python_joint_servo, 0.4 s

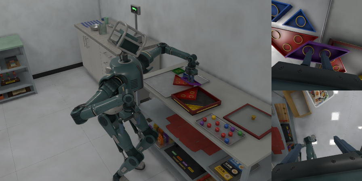R joints 143 94 -118 124 -78 112 -128, 298 -405 217, 0 -1 -100, -32 -95 1, 110. L joints 92 91 -96 104 -92 85 72, 361 494 80, 1 1 -100, 86 -52 0, 28. Torso joints 340. Base. Camera 900 -1314 1118, -44 73 -52, 87 49 -5
right.servo_j([2.498, 1.632, -2.065, 2.161, -1.368, 1.960, -2.233])
right.gripper.move(0.110)
left.servo_j([1.597, 1.589, -1.683, 1.815, -1.606, 1.485, 1.255])
left.gripper.move(0.028)
torso.move(0.340)
base.move(0.000, 0.000, 0.000)

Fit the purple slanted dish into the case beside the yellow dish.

right.servo_j([2.580, 1.640, -2.150, 2.164, -1.376, 1.962, -2.234])
left.servo_j([1.667, 1.437, -1.773, 1.998, -1.608, 1.463, 1.579])
left.gripper.move(0.022)
torso.move(0.343)
